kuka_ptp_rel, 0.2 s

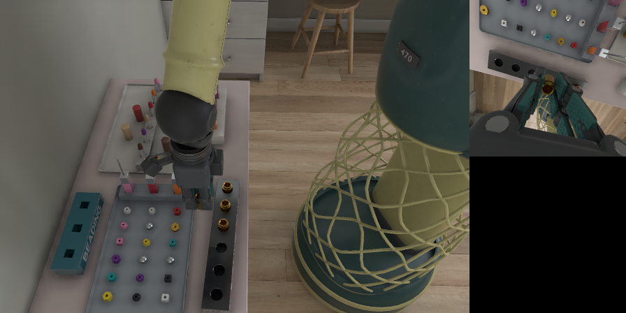R joints 135 -7 28 107 -28 -33 72, 654 67 182, -1 -1 -100, -38 -93 1, 19. Torso joints 672. Camera 716 446 796, -20 -57 -79, -94 34 0

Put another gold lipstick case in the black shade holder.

PTP_REL {A1 -2.16, A2 -3.99, A3 0.14, A4 -0.92, A5 0.33, A6 2.46, A7 3.34}
GRIP(0.1)
